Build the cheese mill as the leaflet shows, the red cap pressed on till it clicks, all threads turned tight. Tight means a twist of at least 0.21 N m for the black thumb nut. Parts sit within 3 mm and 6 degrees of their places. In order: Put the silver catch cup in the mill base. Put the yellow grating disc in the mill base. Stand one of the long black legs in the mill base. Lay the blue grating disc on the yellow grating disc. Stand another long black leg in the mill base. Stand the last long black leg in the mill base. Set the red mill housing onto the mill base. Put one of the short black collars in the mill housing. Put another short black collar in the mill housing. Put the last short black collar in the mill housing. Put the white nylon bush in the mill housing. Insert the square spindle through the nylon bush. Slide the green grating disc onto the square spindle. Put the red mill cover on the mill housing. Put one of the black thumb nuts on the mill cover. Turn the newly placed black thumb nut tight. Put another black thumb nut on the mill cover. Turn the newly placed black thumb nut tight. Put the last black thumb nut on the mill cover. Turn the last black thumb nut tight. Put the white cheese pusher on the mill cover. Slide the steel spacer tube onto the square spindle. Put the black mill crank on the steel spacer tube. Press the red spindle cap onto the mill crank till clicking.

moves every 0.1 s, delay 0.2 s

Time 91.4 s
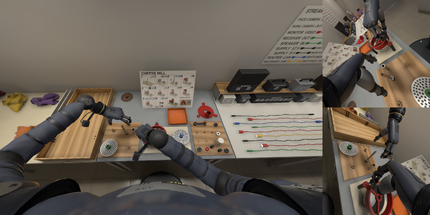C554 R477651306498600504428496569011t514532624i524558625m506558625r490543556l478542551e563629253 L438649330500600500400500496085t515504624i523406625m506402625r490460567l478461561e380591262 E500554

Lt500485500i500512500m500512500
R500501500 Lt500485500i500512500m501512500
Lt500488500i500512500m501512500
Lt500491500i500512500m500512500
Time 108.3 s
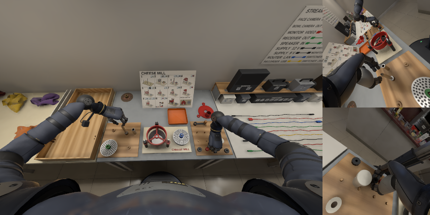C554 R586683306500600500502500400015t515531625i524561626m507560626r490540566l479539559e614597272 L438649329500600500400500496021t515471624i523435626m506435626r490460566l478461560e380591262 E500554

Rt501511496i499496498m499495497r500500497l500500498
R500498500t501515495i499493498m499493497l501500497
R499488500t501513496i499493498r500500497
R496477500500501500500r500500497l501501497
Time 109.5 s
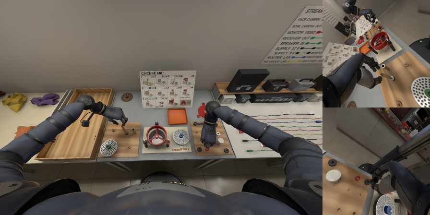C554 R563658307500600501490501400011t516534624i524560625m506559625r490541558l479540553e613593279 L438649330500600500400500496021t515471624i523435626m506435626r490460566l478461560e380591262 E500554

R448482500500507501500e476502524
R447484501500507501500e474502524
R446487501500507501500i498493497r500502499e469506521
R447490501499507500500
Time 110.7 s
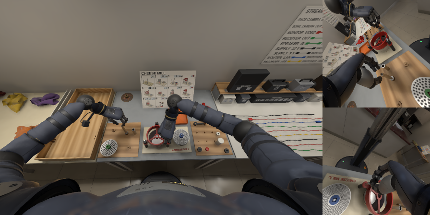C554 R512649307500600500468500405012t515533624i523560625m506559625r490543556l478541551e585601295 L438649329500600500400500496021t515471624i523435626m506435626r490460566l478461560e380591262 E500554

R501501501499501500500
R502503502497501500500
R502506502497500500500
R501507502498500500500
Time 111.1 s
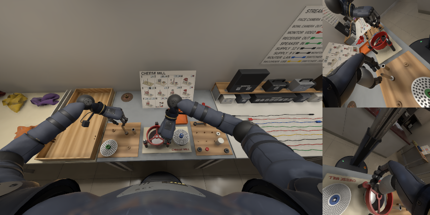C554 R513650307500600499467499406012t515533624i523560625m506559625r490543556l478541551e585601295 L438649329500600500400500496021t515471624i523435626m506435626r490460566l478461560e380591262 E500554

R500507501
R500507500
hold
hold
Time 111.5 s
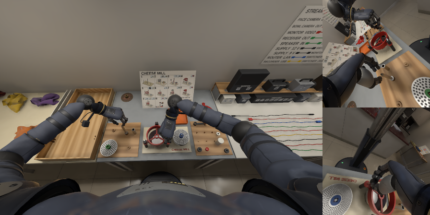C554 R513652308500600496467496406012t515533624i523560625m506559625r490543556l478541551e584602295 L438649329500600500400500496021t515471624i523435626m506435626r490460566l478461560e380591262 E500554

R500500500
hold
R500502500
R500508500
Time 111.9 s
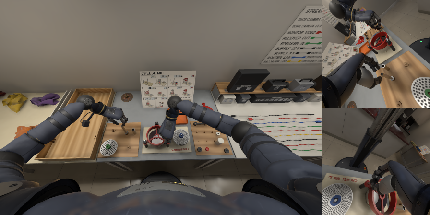C554 R513653308500600496467497406012t515533624i523560625m506559625r490543556l478541551e584602295 L438649329500600500400500496021t515471624i523435626m506435626r490460566l478461560e380591262 E500554

R500514500
R500517500
R500517500t500506498i499496499m500497499
R501513500t500502500i500499500m500499500
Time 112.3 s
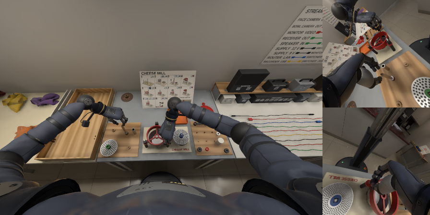C554 R513657308500600496467497406012t515533624i523560625m506559625r490543556l478541551e583603294 L438649330500600500400500496021t515471624i523435626m506435626r490460566l478461560e380591262 E500554

R501509501t500499500i500501500m500501500
R500505501t500498500i500502500m500502500
Rt500496500i500503500m500503500
Rt500495500i500504500m500504500
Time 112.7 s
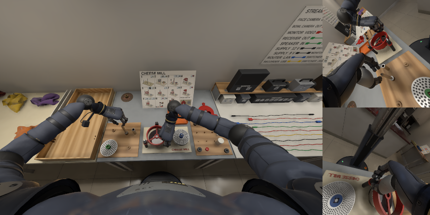C554 R513663308500600496467496406014t515532624i524561626m506561625r490543556l478541551e582604293 L438649330500600500400500496021t515471624i523435626m506435626r490460566l478461560e380591262 E500554

Ri500505500m500505500r500498503l500499502
Rr500499503l500498505
R500498499t501498500i500503500m501504500r500498506l500499504
R500489499501500500500t501495500i500504500m501505500r500499503
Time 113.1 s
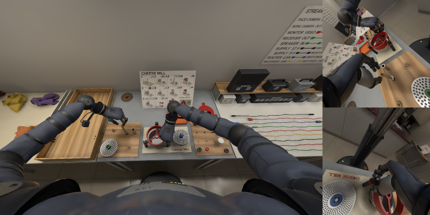C554 R513663308500600496467497406024t514527624i524566626m506566625r490542557l478541552e582604293 L438649329500600500400500496021t515471624i523435626m506435626r490460566l478461560e380591262 E500554

R501479499503500500500r500500502l501500502
R503467500503501500500m500503500r500500502
R509461501502502500500
R526472505501506500500r500500502l500500502
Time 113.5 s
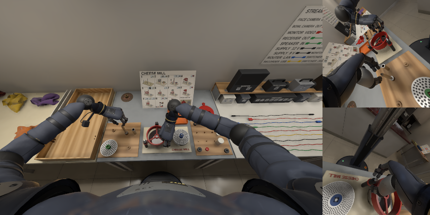C554 R513656308500600499467499406032t515523624i524570626m507571625r490541561l478540556e585602294 L438650329500600500400500496021t515471624i523435626m506435626r490460566l478461560e380591262 E500554

R541488509500510500500r500500502
R550500511499512500500r500500502l500500502
R551504511499512500500
R551507512500513500500r500499501
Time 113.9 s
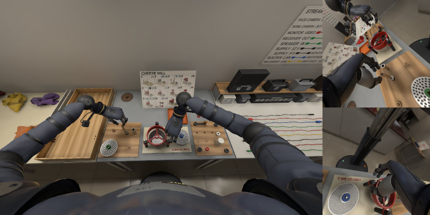C554 R526646311500600501456501410034t515522624i524571626m506571625r490541564l478540558e600597289 L439650329500600500400500496021t515471624i523435626m506435626r490460566l478461560e380591262 E500554

R550508511500513500500r500499501
R549509511500512500500e528486481
R548510511500512500500l501499500
R549511512500512500500
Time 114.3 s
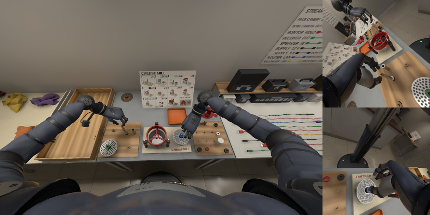C554 R548649316499600500440500420034t515522624i524571626m506571625r490540566l478540559e613592280 L438649329500600500400500496021t515471624i523435626m506435626r490460566l478461560e380591262 E500554

R549512511500512500500
R549513511500512499500
R548513511500512499500
R547514510500512500500
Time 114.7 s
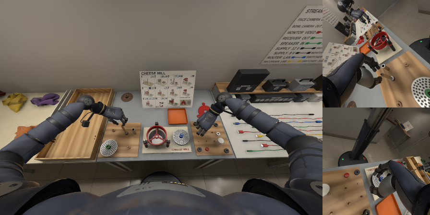C554 R569654321499600500426500432034t515522624i524571626m506571625r490540566l479539559e621588273 L438649329500600500400500496021t515471624i523435626m506435626r490460566l478461560e380591262 E500554

R548516511501512500500
R547519511500511500500
R544521510500511499500
R533525508500508499500
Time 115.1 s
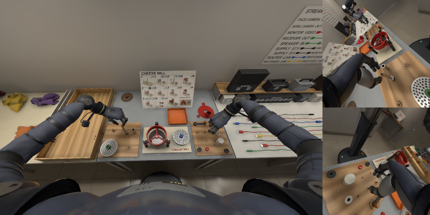C554 R590661326499600500415499447034t515522624i524571626m506571625r490540566l479539559e623588271 L438649330500600500400500496021t515471624i523435626m506435626r490460566l478461560e380591262 E500554

R520528505501505500500
R509525503
R502518501500501499500
R499509500
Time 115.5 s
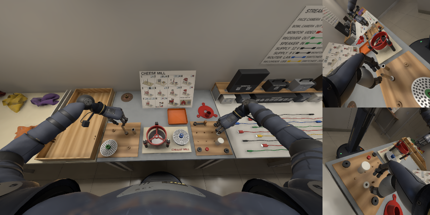C554 R603672329499600500410499457034t515522624i524571626m506571625r490540566l479539559e618592274 L438649329500600500400500496021t515471624i523435626m506435626r490460566l478461560e380591262 E500554

hold
hold
hold
R500510500
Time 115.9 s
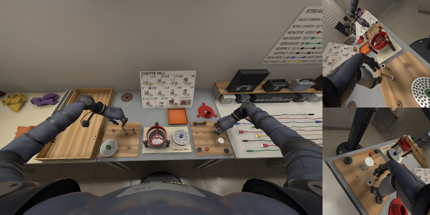C554 R603676329500600500410500457034t515522624i524571626m506571625r490540566l479539559e617593274 L438650329500600500400500496021t515471624i523435626m506435626r490460566l478461560e380591262 E500554

R500519499t500504500i500495500m500496500
R499520499i500494500m500495500
R499515500t500504500i500494500m500495500
R500508501t500504500i500494500m500495500
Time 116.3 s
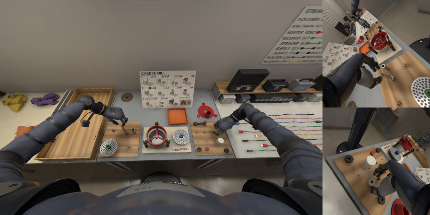C554 R603681329499600500410500457030t515524624i524569626m506570625r490540566l479539559e613596277 L438649329500600500400500496021t515471624i523435626m506435626r490460566l478461560e380591262 E500554

Ri500494500m500495500
Rt500504500i500494500m500495500
Rt500499500m500494500
Rt500504499i500497499m500499499
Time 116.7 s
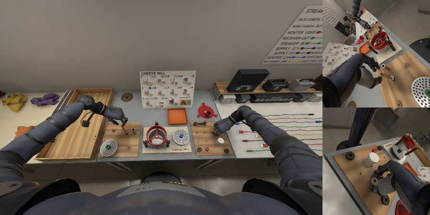C554 R603684329500600500410500457020t515527624i524562626m506564626r490540566l479539559e611596278 L438649329500600500400500496021t515471624i523435626m506435626r490460566l478461560e380591262 E500554

Rt500509498i499496498m500498498r500501498l500501498
R499498500t501516496i499495498m500497497r500500497l500500497
R498489499t501514496m500495498l501500497e511492495
R494479499i499493498m499493498r500500497l501500497
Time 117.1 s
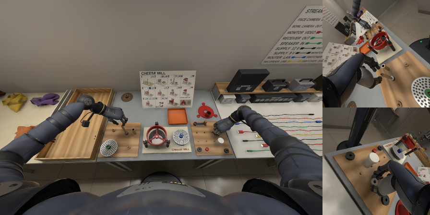C554 R603684329500600500410500457018t515528624i524560625m506563625r490540565l479539558e612596278 L438650329500600500400500496021t515471624i523435626m506435626r490460566l478461560e380591262 E500554

R480472497501499499500t501512497r500500497
R464470495501499498500l500500498
R454472494501499498500r500500497l500500498
R449477494501499498500
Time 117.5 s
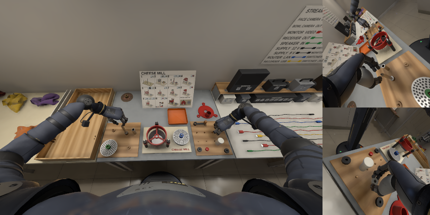C554 R596675328501600501410502456017t515529624i524559626m506562625r490540561l479539555e619591272 L438649329500600500400500496021t515471624i523435626m506435626r490460566l478461560e380591262 E500554

R447481494500499498500r500501497l500501498
R447483494501499498500
R447484494501499498500
R447485494501499498500r499501499l500501499e489505513
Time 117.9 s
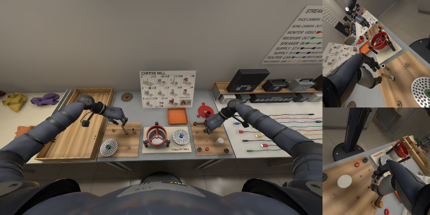C554 R575665326505600503411506455017t515529624i524559625m506562625r490540558l479540553e620591271 L438649330500600500400500496021t515471624i523435626m506435626r490460566l478461560e380591262 E500554

R446486494501498497500e486506516
R445487494501498497500
R445489493501499498500r500501499l500501499
R446489493501499498500
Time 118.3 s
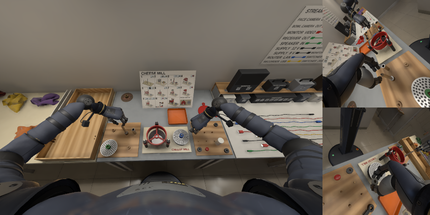C554 R551658323510599505412511453017t515529624i524559625m506562625r490541557l478541552e614594277 L438649330500600500400500496021t515471624i523435626m506435626r490460566l478461560e380591262 E500554

R446490493501499498500
R446491494501499498500
R445493494501499498500
R445494494502498497500
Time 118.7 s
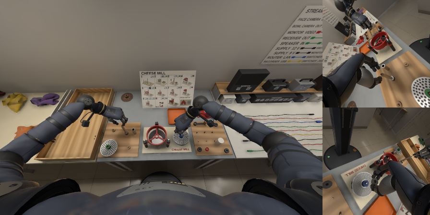C554 R528654320513599506414514452017t515529624i524559625m506562625r490542556l478542551e601599286 L438649329500600500400500496021t515471624i523435626m506435626r490460566l478461560e380591262 E500554

R445496493502498497500
R447500494502499498500
R459511495501499499500
R473521496501500499500
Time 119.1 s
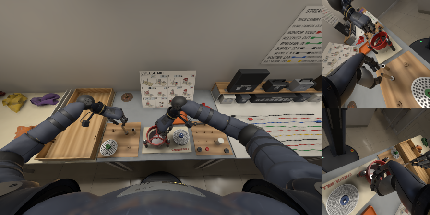C554 R504652317517598509416520450017t515529624i524559625m506562625r490542556l478542551e582603294 L438649329500600500400500496021t515471624i523435626m506435626r490460566l478461560e380591262 E500554

R488523498
R497518499
R501510500
R501503500
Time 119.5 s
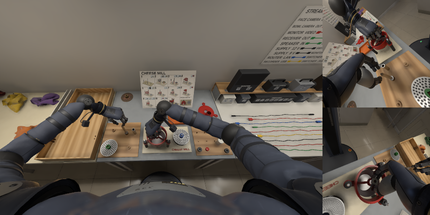C554 R494660316519598510416522450017t515529624i524559625m506562625r490542556l478542551e575606294 L439649329500600500400500496021t515471624i523435626m506435626r490460566l478461560e380591262 E500554

hold
hold
R500502501500499499500
R500504502501499499500
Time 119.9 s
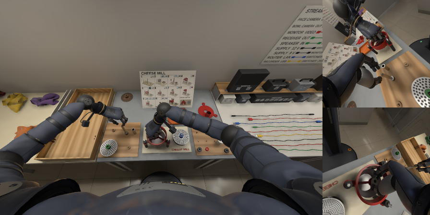C554 R494662316519598510416521450017t515529624i524559625m506562625r490542556l478542551e575607293 L438649329500600500400500496021t515471624i523435626m506435626r490460566l478461560e380591262 E500554

R499504501
R497502498
R499501499497500505500
R502501501493500511500
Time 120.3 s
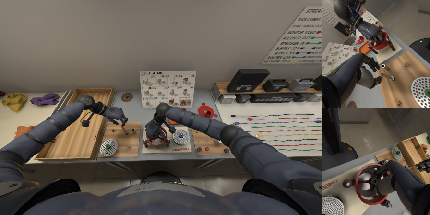C554 R494663316519597511416522450017t515529624i524559625m506562625r490542556l478542551e574607293 L438649329500600500400500496021t515471624i523435626m506435626r490460566l478461560e380591262 E500554

R505501503492500514500
R505501503493500513500
R503501502496500508500
R502502500500500502500
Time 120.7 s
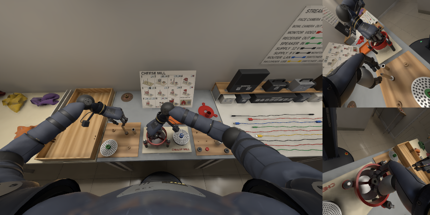C554 R494663317504600502414504449017t515529624i524559625m506562625r490542556l478542551e578609290 L438649329500600500400500496021t515471624i523435626m506435626r490460566l478461560e380591262 E500554

hold
hold
hold
hold
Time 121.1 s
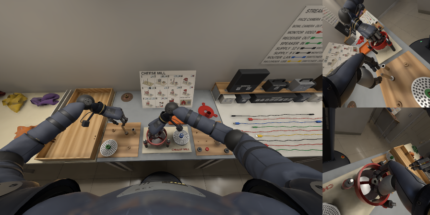C554 R494664317500600501414500448017t515529624i524559625m506562625r490542556l478542551e579609289 L438649330500600500400500496021t515471624i523435626m506435626r490460566l478461560e380591262 E500554

R500502500t501507499i499497499m500497499 L501510500500501500500
R500503500t500499500i500499500m500499500 L501520500
R500503500t500499500i500502500m500502500 L501527500500501500500
Rt500498500i500503500m500504501 L500530501
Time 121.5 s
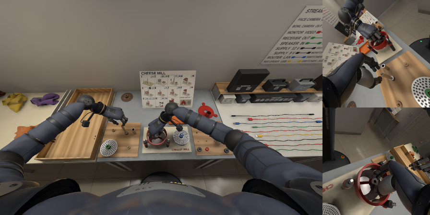C554 R494664317500600501414500448017t516528625i524559625m506561625r490542556l478542551e579609289 L439652330500600500400500496021t515471624i523435626m506435626r490460566l478461560e381593262 E500554

Rt500498500i500505500m500506501 L500531500
Rt500495499i500510500m500509501r500499502l500499501 L500528500t500496500i500505500m500505500
Ri500508500m500510502r500497503l501497503 L500522500t500495500i500506500m500506500
R500502500t500499500m501510502r500499506l500499504 L500514500t500495500i500506500m500506500
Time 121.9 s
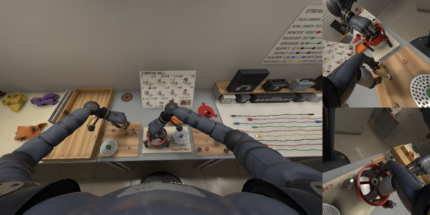C554 R494664317500600501414500448023t516525625i524563626m506562624r490542556l478542551e578609289 L439665329500600500400500497021t515471624i523435626m506435626r490460566l478461560e385598262 E500554

Rm501503501r500499504l500499503 L500507500t500496500i500506500m500506500
Rt500502501r500500503l501500506 Lt500496500i500506500m500506500
Rr500500502 Lt500496500i500506499m500506499
Rr500500502 Lt500501500i500505499m500501499
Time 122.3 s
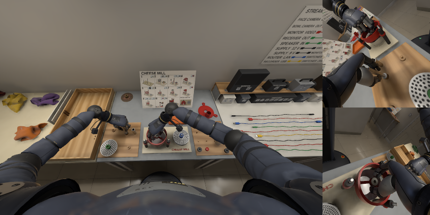C554 R494665317500600501414500448032t516522624i524570625m506570625r490540562l478540555e578609289 L439671330500600500400500497008t515466624i524442626m506442626r490460566l478461560e387600262 E500554

Rr500500502l500500501 Lt500495498i499502499m500502498r500500499
Rr500500502 Lt501490497i499503499m499504498r500500497l501500497
R500499499t499497500i500504500m500505501r500500502 L500498500t501491497i499502499m500503499
R500490499t499490499i500511500m500514500 L500490500r500500497
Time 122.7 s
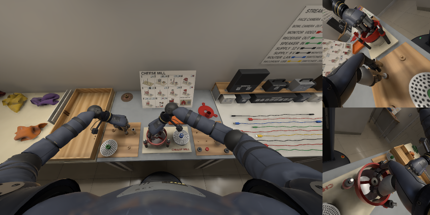C554 R494665317500600501414500448031t516523625i524570625m506570625r490540564l479539559e578609289 L439670330500600500400500497006t515466624i524445626m507444625r490460566l478461560e387600262 E500554

R503479500m500515500 L501480500t500494498r500500497l501500497
R515474503500499500500m500506500 L504470499500500501500i499504498m500504498
R530476505m500499500 L510462498t500493498r500500497
R543486507500498500500 L520460496499500502500t500492498r500500497l500500498
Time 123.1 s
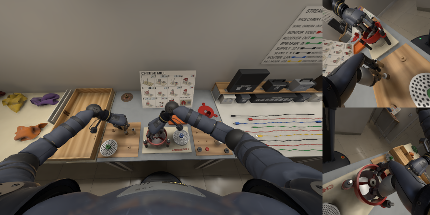C554 R495659317500600501414500448051t515515624i524579626m507583626r490540566l479539559e582607290 L439665329500600500400500497005t516464624i524445626m507444626r490460562l479461556e385597262 E500554

R551495508500497500500 L531462493499500503500t500491497i499504499m499505498l500500498
R554501509e534487491 L539468492500500504500r500499497l500499498
R553503509499498500500e531486490 L543475491500500504500t500491497i499505499
R552504509500497500500 L546482490499501504500l500499499
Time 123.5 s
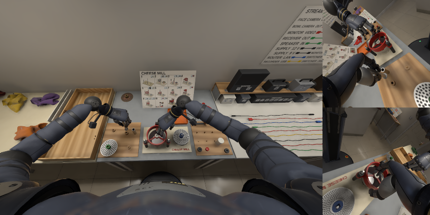C554 R514654320500600501416500446052t515513624i524580625m506581626r490540566l479539559e596602287 L449648327496600500400496497004t516464624i524445625m506445625r490460559l479461553e384594266 E500554

R552505509500497500500 L548486490499501504500r500499499l500499499
R552506509500498500500 L550490489500500504500
R553507508500498499500 L550494489500500505500
R553507508500497499500 L550499489500500505500t499492498r499499499l500499499
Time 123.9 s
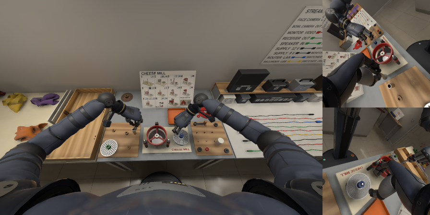C554 R537656324499600501418500442052t515513624i524580625m506581626r490540566l479539559e608597282 L469641323489599499401489498002t516463624i523447625m506445626r490459557l479459552e394599275 E500554

R552508509 L549503489500500504500
R551508509500498500500 L542508491500500504500
R551509509500497500500 L533512493500500503500
R551509508500497499500 L519513495500500502500
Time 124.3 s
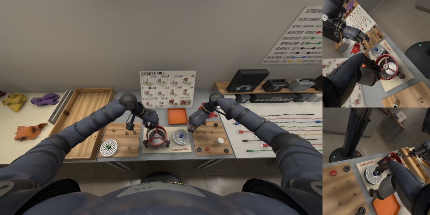C554 R560659328499600501420500440052t515513624i524580625m506581626r490540566l479539559e614593278 L490641319482598499402482498002t516463624i523447625m506444626r490458556l478458551e409605284 E500554

R550509508500498499500 L508512497
R546510508500498499500 L502507499
R540511507500498499500 L500502500
R528510505 Lt498493497i500502499m500506497r500499499
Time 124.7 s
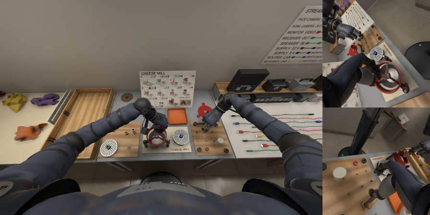C554 R583663332499600501422500437052t515513624i524580625m506581626r490540566l479539559e615591279 L497647317479598499402479498002t516463624i523447625m506444626r490458556l478458551e414608285 E500554

R517509503500499500500
R508505501
hold
hold
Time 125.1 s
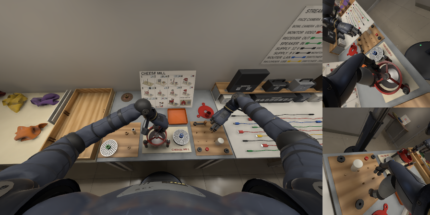C554 R594667334499600500424499435052t515513624i524580625m506581626r490540566l479539559e613591281 L497647317479598499402479498002t516463624i524447625m506444626r490457556l478458551e414608284 E500554

hold
hold
L500501500500502499500
L499501499501503499500
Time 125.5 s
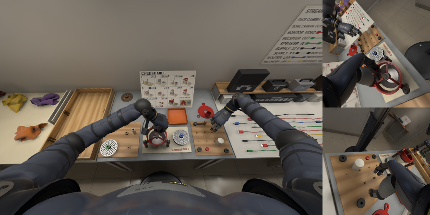C554 R594667334499600501424500435052t515513624i524580625m506581626r490540566l479539559e614591281 L497647317480598499402480498002t516463623i524447625m506444625r490457556l478458551e414608285 E500554

L499501499501503499500
L499501499501504498500
L499502499501504498500t497493498
L499502499501504498500
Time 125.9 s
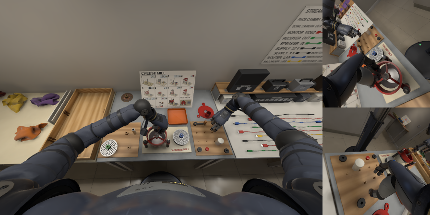C554 R594667334499600501424500435052t515513624i524580625m506581626r490540566l479539559e614591281 L497648317481598501402481502002t516463623i524447625m506444625r490457556l478458551e413608284 E500554

L499502499501504498500
L499502499501504499500
L499501499500503499500
L500501499500503499500
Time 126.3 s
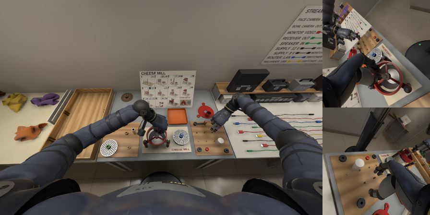C554 R594667334499600501424500435052t515513624i524580625m506581626r490540566l479539559e614591281 L497649317484599504402484508002t515463624i524447625m506444626r490457556l478458551e412608283 E500554

L502501500
L503501500500500498500
L499500500500500494500
L493500499501500490500
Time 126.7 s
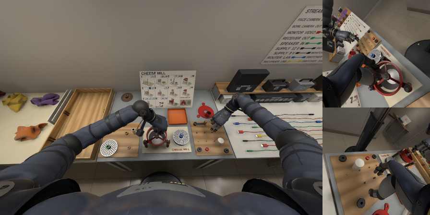C554 R594667334499600501424500435052t515513624i524580625m506581626r490540566l479539559e614591281 L497649317486599504402485511002t515463624i524447625m506444626r490457556l478458551e412608283 E500554

L489500499501500487500
L489501499500500487500
L493501500500500492500
L497502500
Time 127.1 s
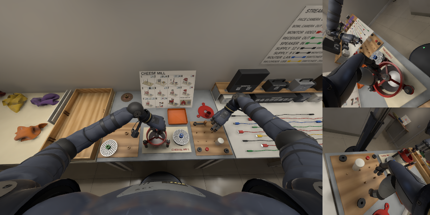C554 R594667334499600500424500435052t515513624i524580625m506581626r490540566l479539559e614591281 L495650317501600505401500511002t515463624i524447625m506444626r490457556l478458551e404608276 E500554

hold
Lt497492497i499500500m499507497
L500500500
hold
